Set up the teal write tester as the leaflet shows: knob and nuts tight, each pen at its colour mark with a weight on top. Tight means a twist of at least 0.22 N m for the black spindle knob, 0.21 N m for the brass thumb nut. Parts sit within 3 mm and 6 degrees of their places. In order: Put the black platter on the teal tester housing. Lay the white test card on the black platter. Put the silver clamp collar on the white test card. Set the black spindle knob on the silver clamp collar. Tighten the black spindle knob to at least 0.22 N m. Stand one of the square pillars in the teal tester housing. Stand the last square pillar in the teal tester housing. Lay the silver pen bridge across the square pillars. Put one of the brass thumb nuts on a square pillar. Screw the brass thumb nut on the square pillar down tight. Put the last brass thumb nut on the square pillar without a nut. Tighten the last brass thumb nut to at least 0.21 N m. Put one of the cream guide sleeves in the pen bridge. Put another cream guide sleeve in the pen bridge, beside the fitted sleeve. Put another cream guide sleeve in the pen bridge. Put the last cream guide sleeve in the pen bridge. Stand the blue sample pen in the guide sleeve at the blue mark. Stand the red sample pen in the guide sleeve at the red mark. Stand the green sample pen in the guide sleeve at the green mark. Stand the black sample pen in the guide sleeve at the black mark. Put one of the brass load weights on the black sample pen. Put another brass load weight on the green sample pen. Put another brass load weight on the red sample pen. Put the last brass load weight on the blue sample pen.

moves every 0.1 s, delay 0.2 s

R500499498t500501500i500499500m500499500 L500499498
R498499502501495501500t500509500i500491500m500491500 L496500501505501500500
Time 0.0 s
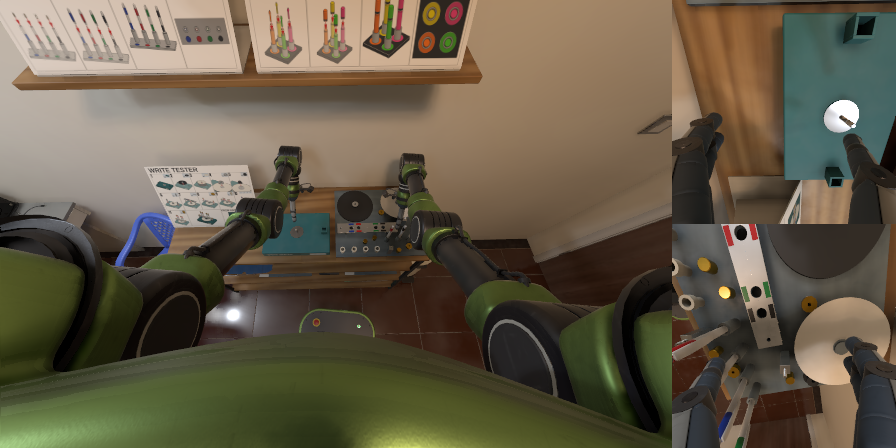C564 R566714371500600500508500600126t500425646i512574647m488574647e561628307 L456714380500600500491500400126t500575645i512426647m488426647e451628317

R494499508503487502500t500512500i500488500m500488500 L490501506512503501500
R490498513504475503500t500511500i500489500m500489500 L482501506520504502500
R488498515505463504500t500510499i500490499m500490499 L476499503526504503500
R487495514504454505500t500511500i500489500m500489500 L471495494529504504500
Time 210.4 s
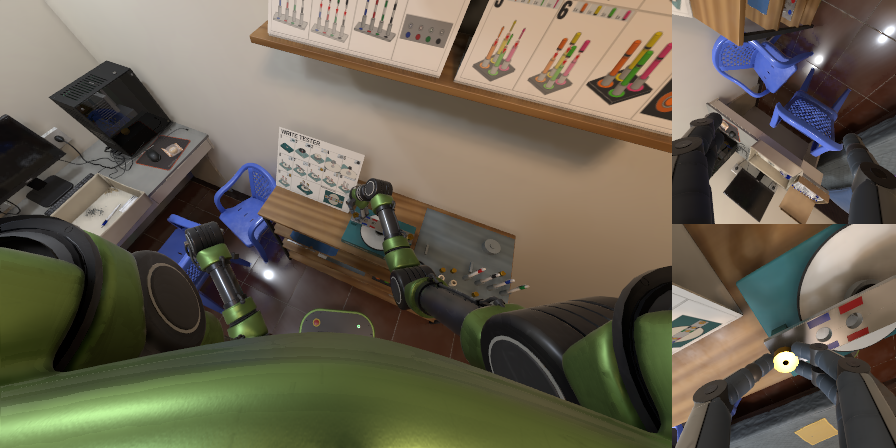C564 R521717369494600492553497415018t500482645i512516646m488518646e550649275 L391692318465582545487544411126t500575645i512426647m488426647e455653235

Rt500498500i500502500m500502500
Rt500497500i500504500m500503500
Rt500496500i500505500m500504500
R500499499t500492500i500508500m500507500
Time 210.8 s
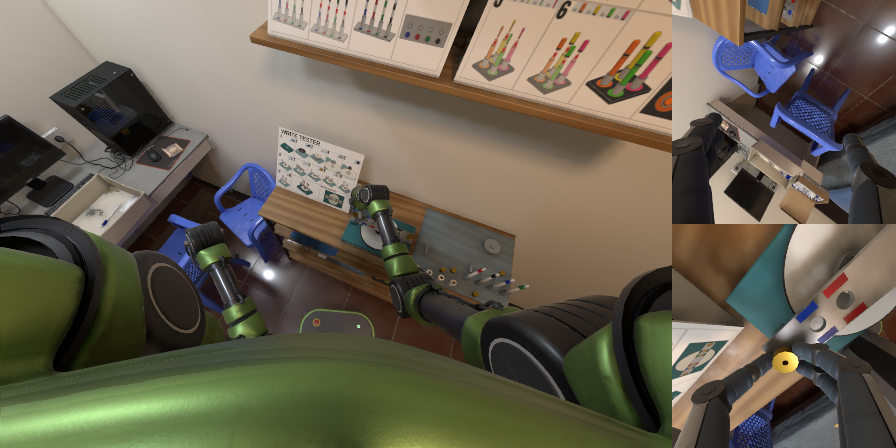C564 R521717369493600494543498410023t500479645i512518646m488520646e549650273 L391692318465582545487544411126t500575645i512426647m488426647e455653235

Rt500494500
Ri500505501
Ri500503501
R500495499500496500500
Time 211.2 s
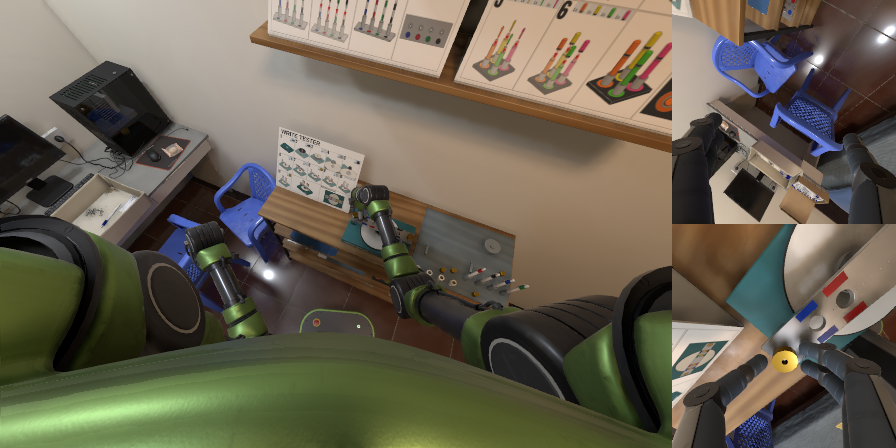C564 R521717369493600494543498410037t500472645i512526646m488527646e549650273 L391692318465582545487544411126t500575645i512426647m488426647e455653235

R500488500500490500500t500499501i500501500
R499484500500477500500
R499484501500463499500
R499489501500449499500
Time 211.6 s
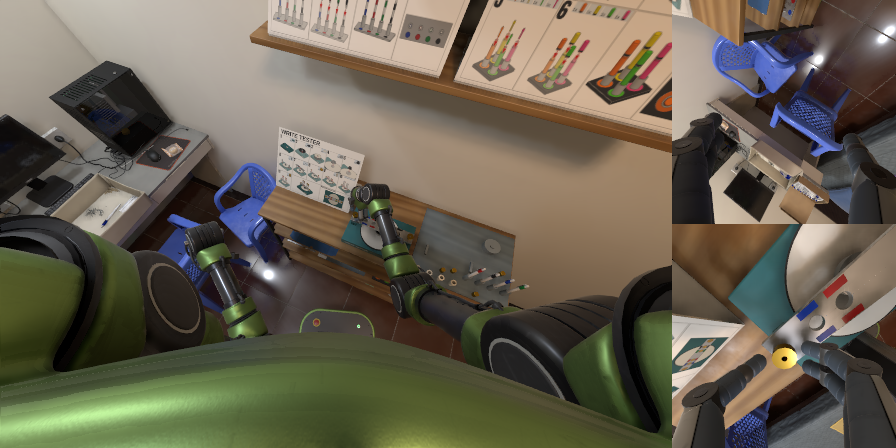C564 R521714369494600493553497415039t500472646i512527647m488527647e550650274 L391692318465582545487544411126t500575645i512426647m488426647e455653235

R499494502501438500500
R498496503501431501500
R498498504501428501500
R498498503501428501500
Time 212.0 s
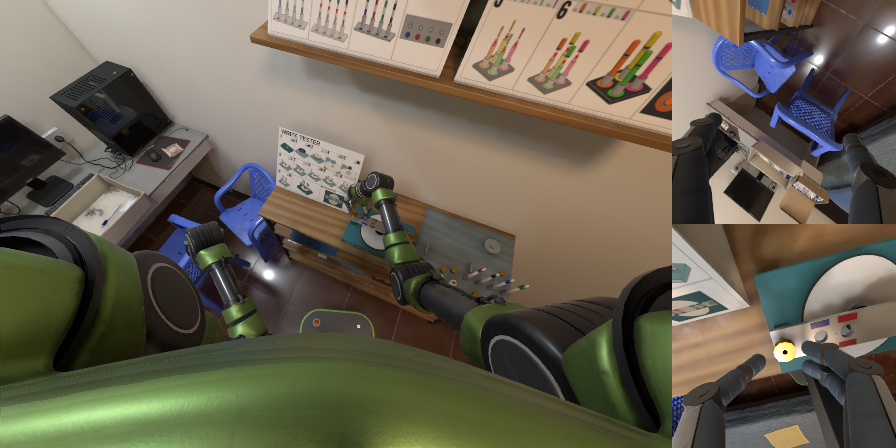C564 R521712370501600492593496465039t500471646i512527647m488527646e549646283 L391692318465582545487544411126t500575645i512426647m488426647e455653235

R498498502500428501500
R498498502500428501500
R499498501500427501500
R499498501500427501500
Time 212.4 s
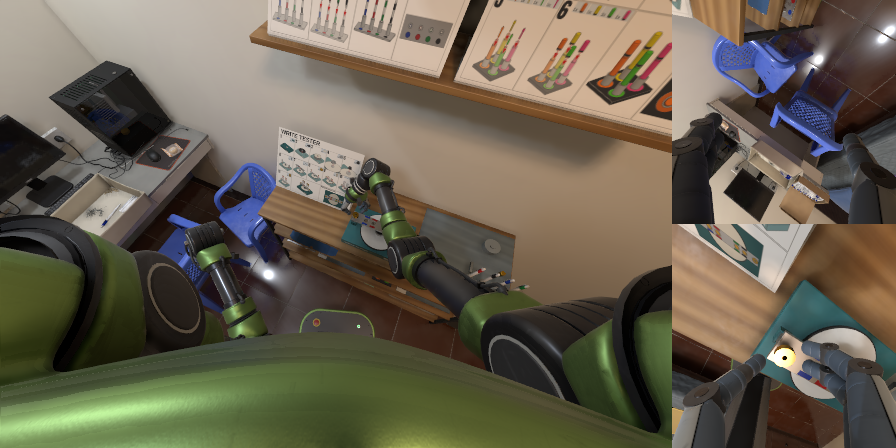C564 R520712372506600497584496555039t500471646i512527647m488527646e546636298 L391692318465582545487544411126t500575645i512426647m488426647e455653235

R499498500500427501500
R500498499500428501500
R501498498500428500500
R501498497499428500500
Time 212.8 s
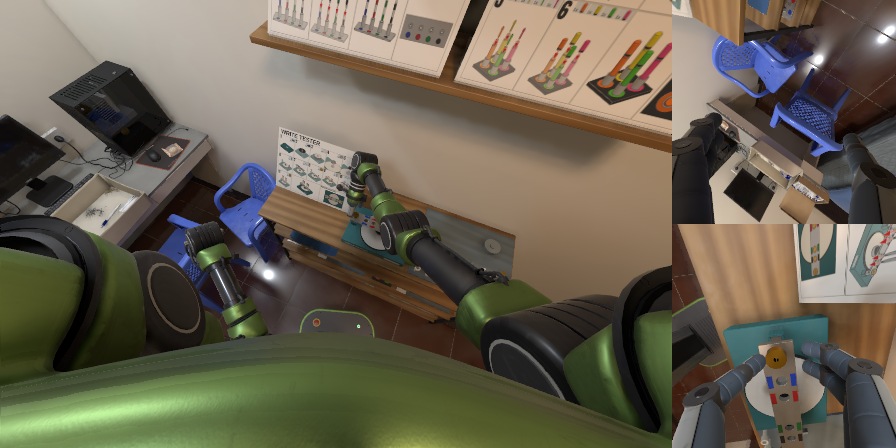C564 R520712372505600503525496597039t500471646i512527647m488527646e540626308 L391692318465582545487544411126t500575645i512426647m488426647e455653234

R502499496499427500500
R502499496499427500500
R503499496500427500500
R503499496500428500500
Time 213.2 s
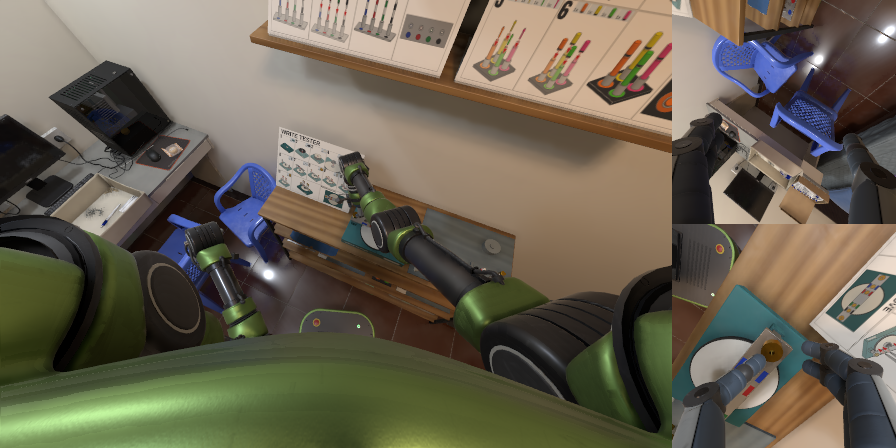C564 R521712372501600505445496583039t500471646i512527647m488527646e535627306 L391692318465582545487544411126t500575645i512426647m488426647e455653234

R503499495500428500500
R503499495500427499500
R503499495500427499500
R503499495500427499500
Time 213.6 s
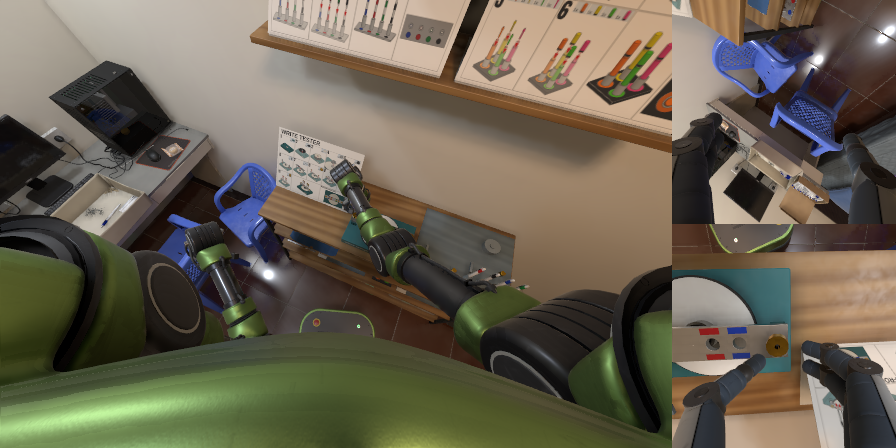C564 R521712371496600503401495515039t500471646i512527647m488527646e536638293 L391692318465582545487544411126t500575645i512426647m488426647e455653235

R502499495500427499500
R502501496500431499500
R502505496501436499500
R502509497501449500500t500503499i500498500m500499500
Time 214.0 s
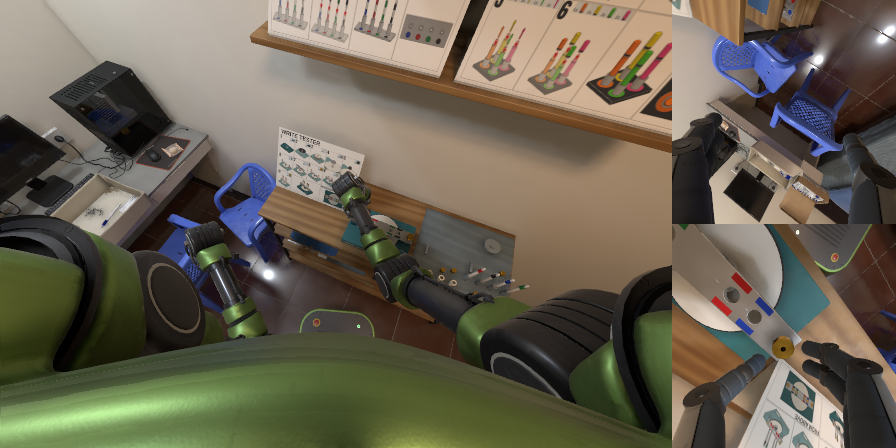C564 R521712370496600498423495437039t500471646i512527647m488527646e541646280 L391692318465582545487544411126t500575645i512426647m488426647e455653235

R501513498501465500500t500510497i500493498m500493498
R500512499501481500500t500506500i500493500m500493500
Ri500496500m500496500
R500503499500498500500t500502501i500497501m500497501
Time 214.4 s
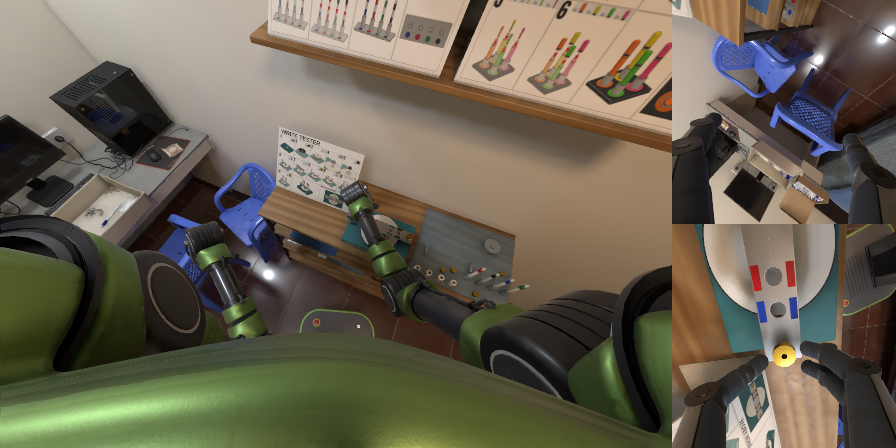C564 R521716369498600497462496408027t500478645i512522646m488522646e544649274 L391692318465582545487544411126t500575645i512426647m488426647e455653235

Rt500504500i500496500m500496500
R501499499500501500500t500504500i500496500m500496500
Rt500504499i500497499m500498499
Rt500510496i500493498m500493498
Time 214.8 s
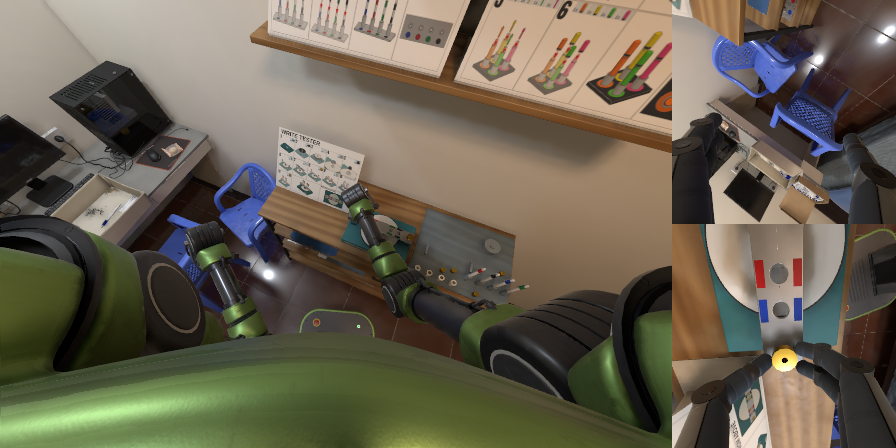C564 R521716369498600496462496408022t500480645i512519646m488519646e544649274 L391692318465582545487544411126t500575645i512426647m488426647e455653235

Rt500515493i500490496m500489496
R500499499500502500500t500513494m500490496
R501499499500515500500t500513495i500489496m500489496
R501498500500531500500t500514495i500488496m500488496
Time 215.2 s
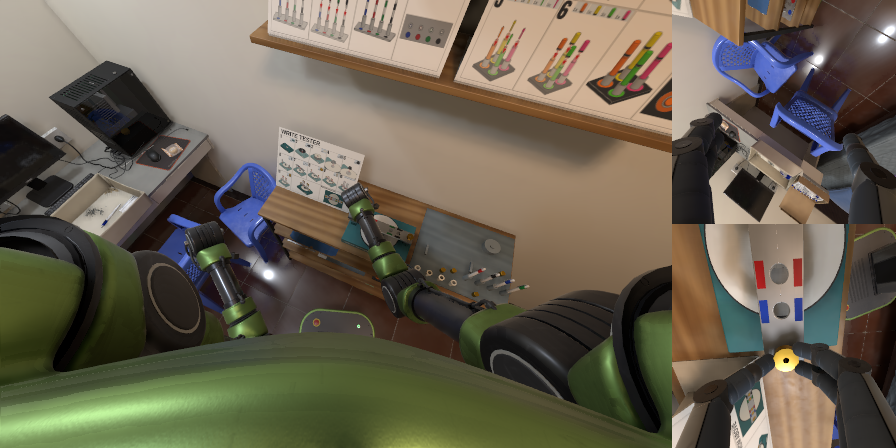C564 R522717369498600496461496408017t500483644i512517646m488518646e544649274 L391692318465582545487544411126t500575645i512426647m488426647e455653235

R502498499500550500500t500515495i500487496
R502498499500564500500m500488496
R502498498500572499500
R502498498500576499500t500513495i500489496m500489497
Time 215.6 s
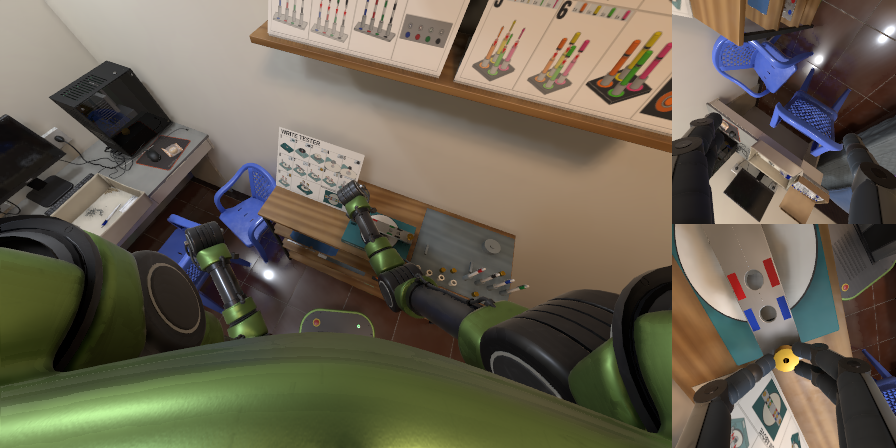C564 R522717369496600497423495436017t500483644i512517646m488517646e541646280 L391692318465582545487544411126t500575645i512426647m488426647e455653235

R501498497500577499500t500512495i500490496m500490497
R501498497500577499500t500511496i500491497m500491497
R501498496499577499500t500510496i500492497m500492497
R500498496499577500500
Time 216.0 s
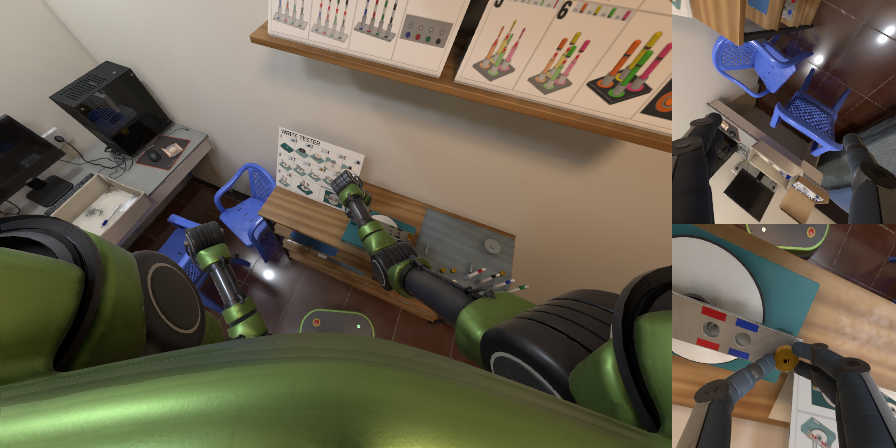C564 R522717369496600503404495529017t500483644i512517646m488517646e537638292 L391692318465582545487544411126t500575645i512426647m488426647e455653235

R500498496498577500500t500509497m500493498
R500498497498577500500i500493498
R499498497498577500500
R499498497499577501500
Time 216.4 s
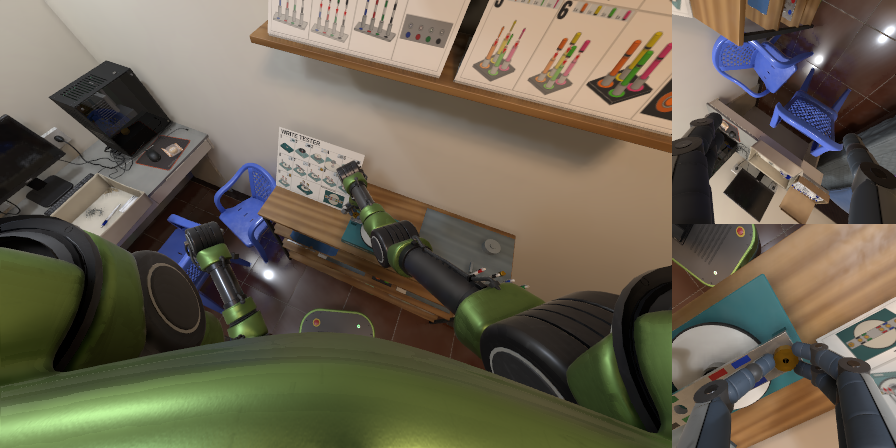C564 R522717368498600505452495588018t500482645i512517646m488517646e537630303 L391692318465582545487544411126t500575645i512426647m488426647e455653234

R499498498499577501500
R499498498499577501500
R499499499499577501500t500509497
R498499499500577501500
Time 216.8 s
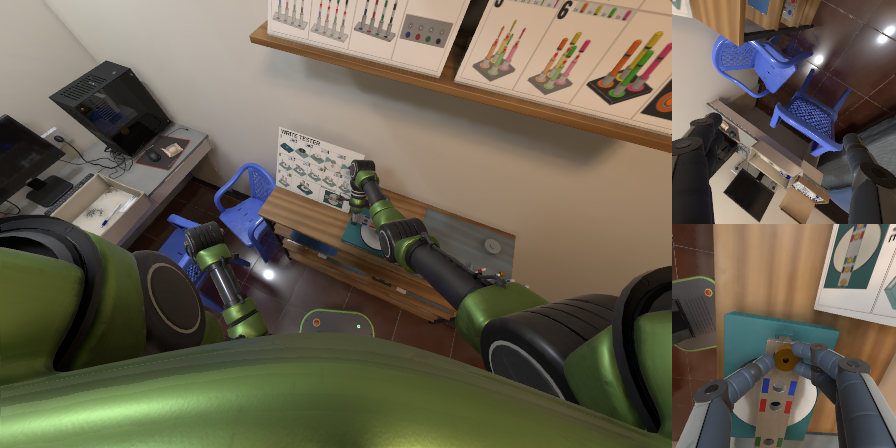C564 R521717368503600504548495587018t500482645i512517646m488517646e543633302 L391692318465582545487544411126t500575645i512426647m488426647e455653234

R498499499500577501500t500508497
R499498500500577501500
R500499500500577501500
R500499500501577501500
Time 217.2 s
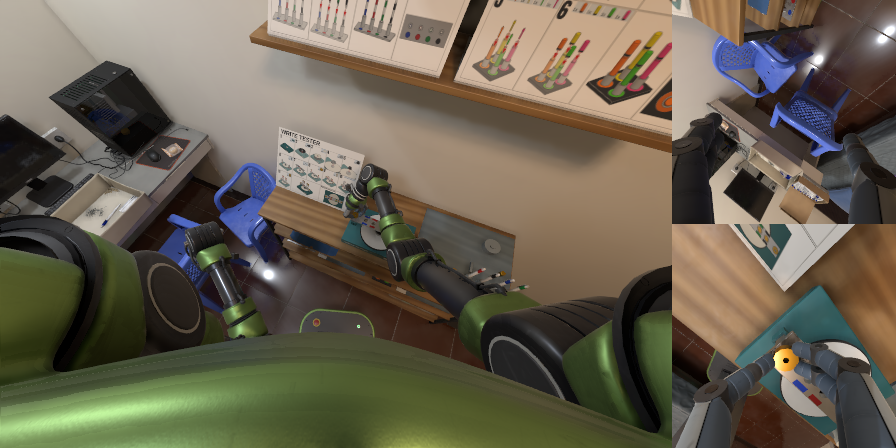C564 R521717369505600500598495517018t500482645i512517646m488517646e548642290 L391692318465582545487544411126t500575645i512426647m488426647e455653235

R501499500501576501500
R501499500502574501500
R501499500502566501500
R501499499502555500500t500507498i500495498m500495498
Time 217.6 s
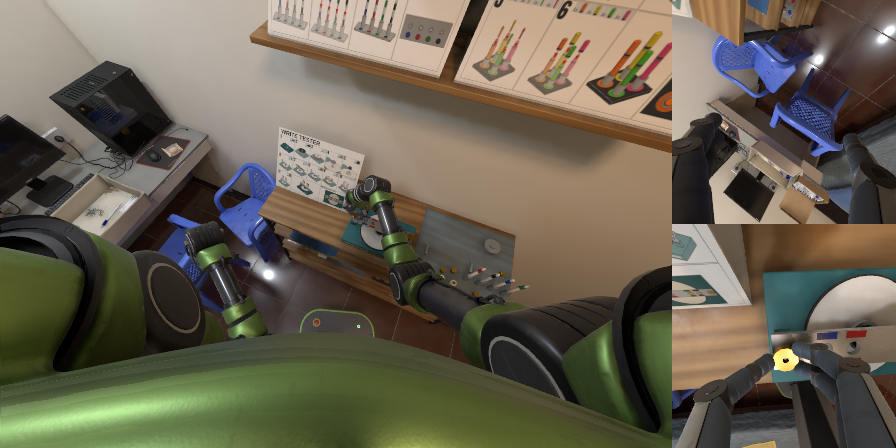C564 R521717369504600496583495444018t500482645i512517646m488517646e549648277 L391692318465582545487544411126t500575645i512426647m488426647e455653235

R501499499502537500500t500503499i500498499m500498499
R501499499501521500500t500499500i500501500m500501500
Rt500498500i500502500m500502500
Rt500497500i500503500m500503500
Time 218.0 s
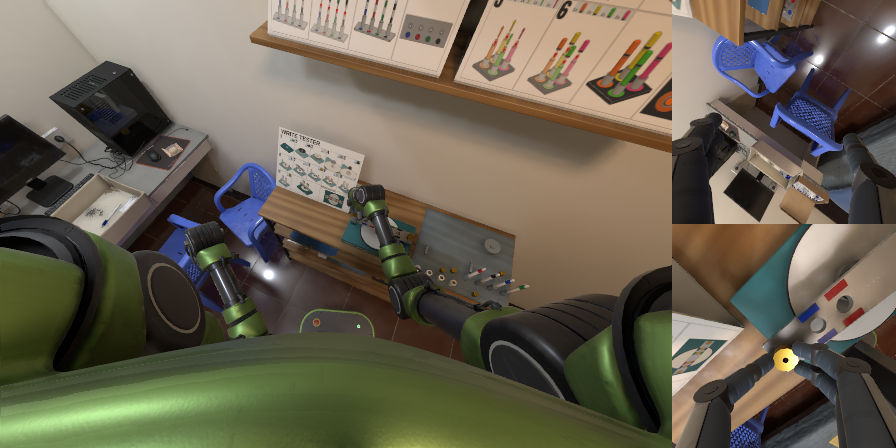C564 R521717369501600496545496411019t500481645i512518646m488518646e548650272 L391692318465582545487544411126t500575645i512426647m488426647e455653235

Rt500496500i500504500m500504500
R501500498500500499500t500492500i500509500m500508500
Ri500507500
hold
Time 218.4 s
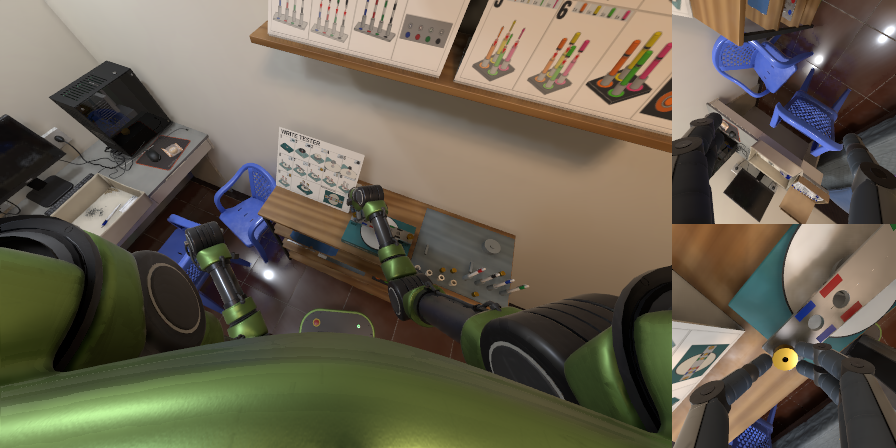C564 R521717369501600496543496410029t500477645i512522646m488522646e548650272 L391692318465582545487544411126t500575645i512426647m488426647e455653235

hold
R500493500500493500500
R500488500500484500500
R500485501500469500500
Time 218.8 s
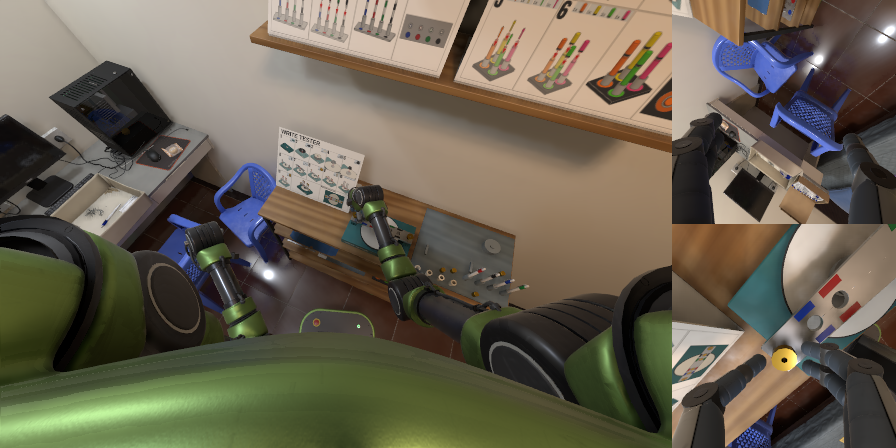C564 R521716369502600496546496411038t500472645i512527646m488527646e548650272 L391692318465582545487544411126t500575645i512426647m488426647e455653235

R499487501500455500500
R499491502500442500500
R499496502500434501500
R498498503500430501500
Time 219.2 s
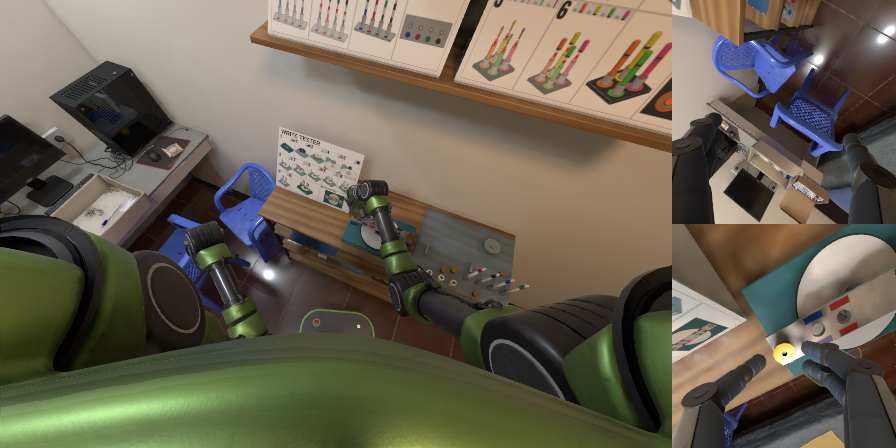C564 R521712370504600497579495438038t500472645i512527646m488527646e549649276 L391692318465582545487544411126t500575645i512426647m488426647e455653235

R498499503500428501500
R498498503500427501500
R499498502499427501500
R500498502499428501500
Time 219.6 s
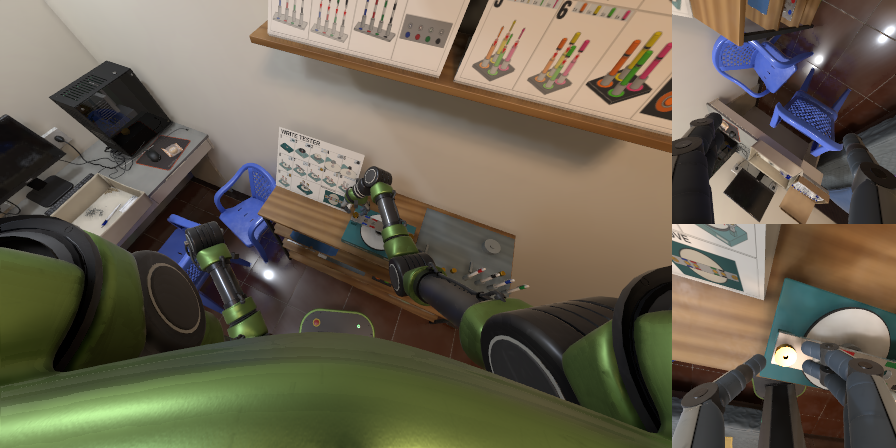C564 R520712371505600502596495526038t500472645i512527646m488527646e548643288 L391692318465582545487544411126t500575645i512426647m488426647e455653235

R500498501498428501500
R499498501499428500500
R500498500499427500500
R500498499499427499500
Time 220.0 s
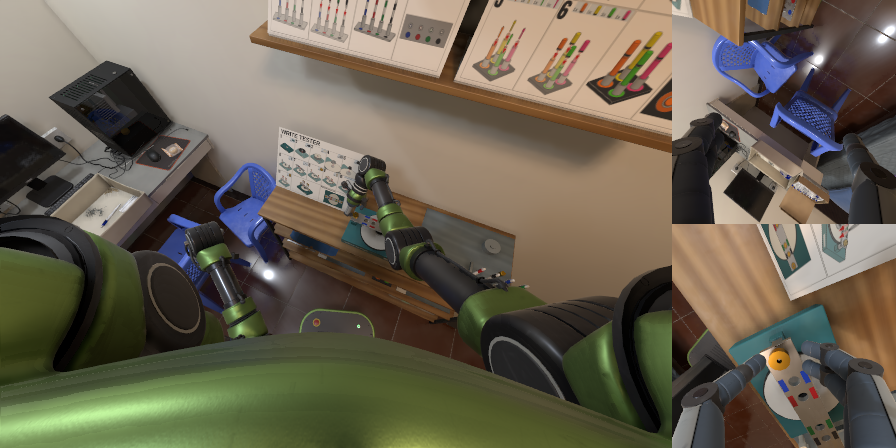C564 R520712372502600504554495584038t500472645i512527646m488527646e544632302 L391692318465582545487544411126t500575645i512426647m488426647e455653235

R501498498499427499500
R501498497499427499500
R502499497499428499500
R502499497500428499500
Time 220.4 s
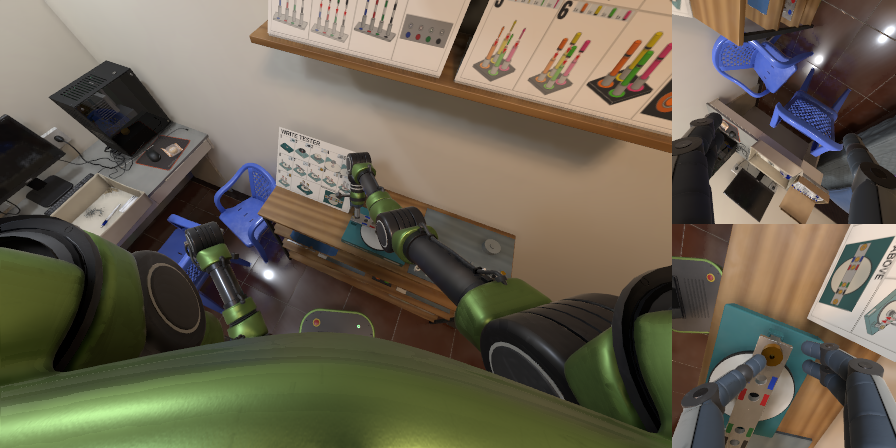C564 R521712372499600504474495596038t500472645i512527646m488527646e538626308 L391692318465582545487544411126t500575645i512426647m488426647e455653234

R502499496500427499500
R503499495501427499500
R503499495501427499500
R503499495501427499500
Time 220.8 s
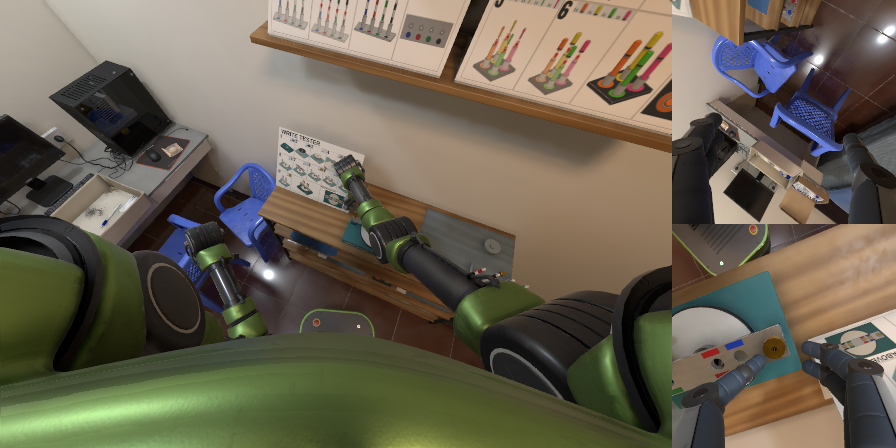C564 R521712371496600502411495545038t500472645i512527646m488527646e535633299 L391692318465582545487544411126t500575645i512426647m488426647e455653234

R503499495501427499500
R503500495501427499500
R502500496501428499500
R502503496502433500500
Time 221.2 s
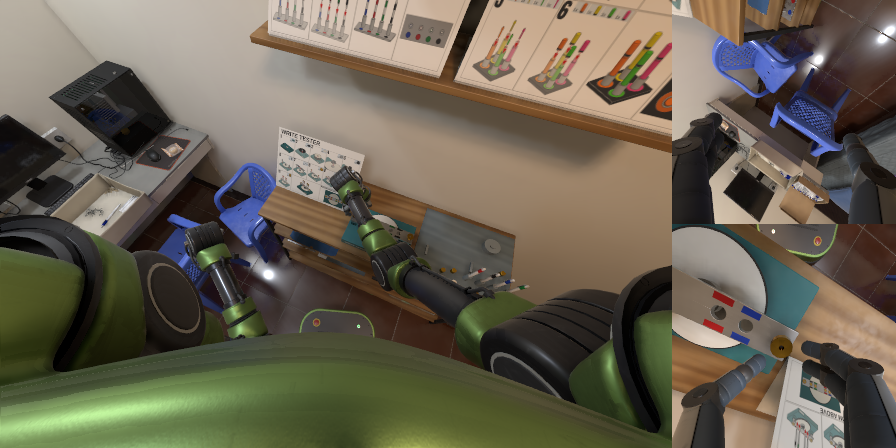C564 R521712370495600498407495464038t500472645i512527646m488527646e539643285 L391692318465582545487544411126t500575645i512426647m488426647e455653235

R502506497502441500500t500503500i500497500m500497500
R502511498502457500500i500498500m500498500
R501513498502473500500t500510498i500493499m500493499
R500510499t500504500i500496500m500496500
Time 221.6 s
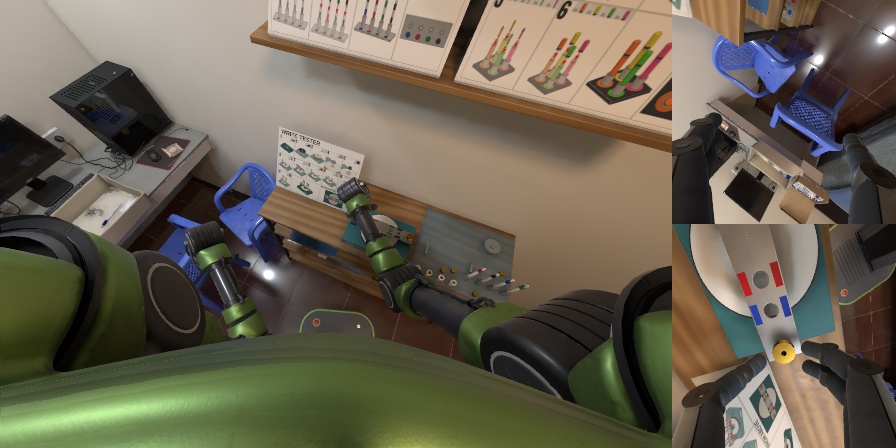C564 R521714370498600496452496412035t500474645i512525646m488526646e543648276 L391692318465582545487544411126t500575645i512426647m488426647e455653235

R500506498500496501500t500503501i500496501m500496501
R500501499t500502502i500497501m500497501
Rt500503501i500496501m500496501
Rt500504499i500496499m500496499
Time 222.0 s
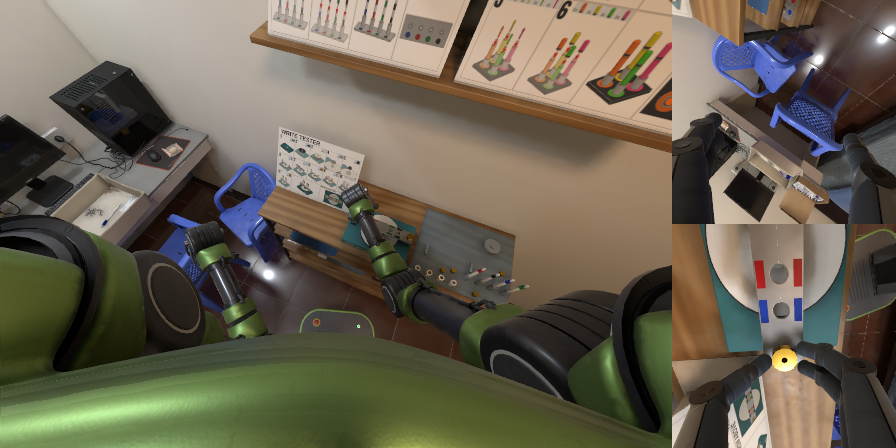C564 R521717369498600496462496408025t500479646i512520647m488521647e544649274 L391692318465582545487544411126t500575645i512426647m488426647e455653235

Rt500513495i500490497m500490497
Rt500514494i500489496m500489496
Rt500506497i500495498m500496498
Rt500506498i500495498m500496498
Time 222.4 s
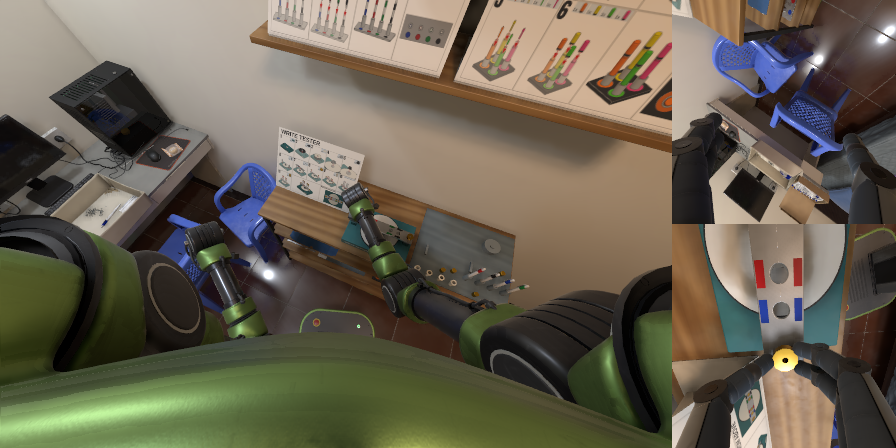C564 R521717369498600496462496408018t500482645i512517646m488517646e544649274 L391692318465582545487544411126t500575645i512426647m488426647e455653235

R501499499501508500500
R502498500501523500500t500509497i500493498m500493498
R502498499500541500500t500511496i500491497m500492498
R502498499500558500500t500512496
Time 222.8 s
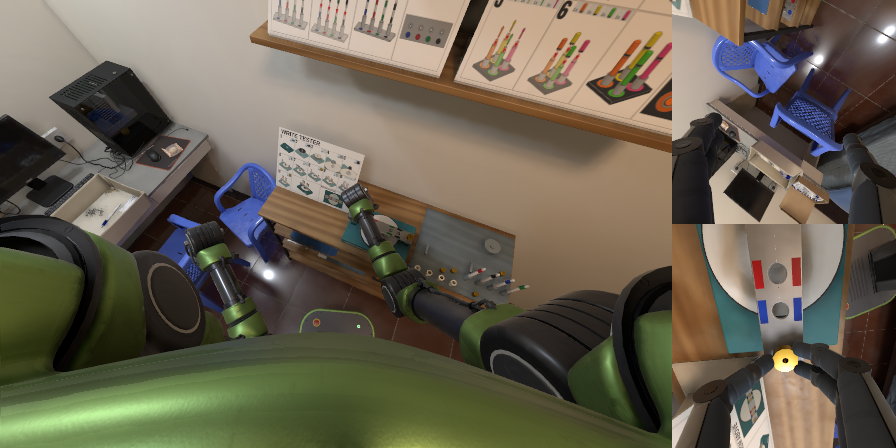C564 R522717369498600497454496411018t500482645i512517646m488517646e544649275 L391692318465582545487544411126t500575645i512426647m488426647e455653235

R502498499500569499500t500513495i500490497m500491497
R502498498500574499500
R502498497500576499500t500511496i500491497
R501498497499577499500
